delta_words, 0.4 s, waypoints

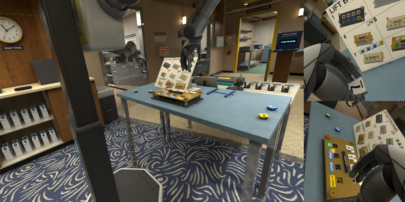R 177 105 786, 0 100 0, -14 0 99, 43, tips 14 21 134, 26 81 135, 7 81 135, -11 44 71. L -87 162 1307, 0 100 1, -65 0 -76, 27, tips 15 -29 134, 27 -71 136, 7 -72 135, -11 -46 60. Base. Camera 1196, -3 33 94, 100 9 0

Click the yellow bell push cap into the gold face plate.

R right 1 tipaway 0 open 1t500500500r501500500 L right 1 tipaway 0 close 15t493480494i498511497m500509497r500500500 B545419531
